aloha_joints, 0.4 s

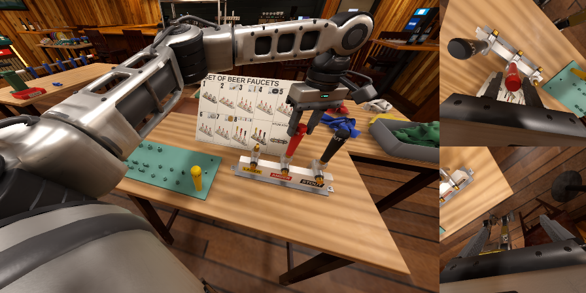R joints 120 61 -90 106 113 -111 50, 377 -281 311, 0 0 -100, 0 -100 0, 110. L joints 103 16 -92 73 102 -95 -79, 503 51 219, 0 0 -100, -68 73 0, 42. Torso joints 454. Base. Head 34 42. Camera 109 47 454, 61 42 -67, 57 -82 0
[1.806, 0.274, -1.601, 1.278, 1.777, -1.666, -1.379, 0.39, 2.099, 1.063, -1.570, 1.855, 1.966, -1.934, 0.866, 1.00, 0.454, 0.000, 0.000, 0.000, 0.602, 0.735]

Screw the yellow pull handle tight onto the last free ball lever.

[1.828, 0.272, -1.643, 1.279, 1.807, -1.640, -0.519, 0.39, 2.097, 1.064, -1.571, 1.858, 1.964, -1.931, 0.867, 1.00, 0.456, 0.000, 0.000, 0.000, 0.600, 0.733]
